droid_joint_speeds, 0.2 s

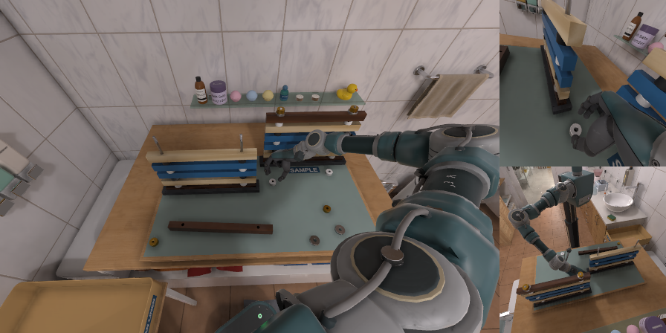R joints 58 83 -90 91 130 -30 -37, 458 -374 919, -10 31 -94, 95 32 0, 40, tips 15 19 124, 24 74 125, 6 74 125, -10 40 66, -21 39 60. Torso joints 800. Base. Head -32 50. Camera 118 -47 1518, 55 -34 -76, -53 -85 0

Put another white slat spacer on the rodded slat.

[-0.25, -0.19, 0.02, -0.22, 0.29, 0.15, -0.37, 0.58, 0.000, 0.000, 0.000, 0.000, 0.000, 0.000, 0.000, 0.000, 0.000, 0.000, 0.000, 0.000, 0.000, 0.000, 0.000, 0.001, 0.000, 0.000, 0.00, 0.00, 0.00]
